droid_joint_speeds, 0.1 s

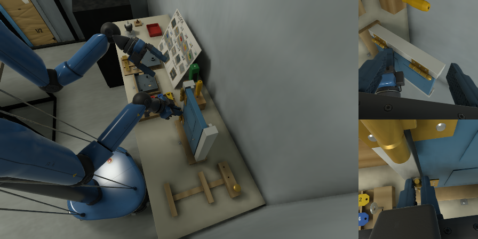R joints -22 -3 99 -29 -60 43, 549 -125 147, 69 -17 -70, -24 -97 0, 13. L joints -5 2 117 40 -76 -121, 543 37 312, 52 -67 -53, 46 -30 84, 94. Torso joints 806. Base. Camera 266 -491 862, 31 39 -86, 82 -58 3

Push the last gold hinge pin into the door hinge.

[0.00, 0.01, -0.20, -0.06, 0.17, 0.11, 1.00, 0.00, 0.00, 0.00, 0.00, 0.00, 0.00, 0.00, 0.000, 0.000, 0.000, 0.00]
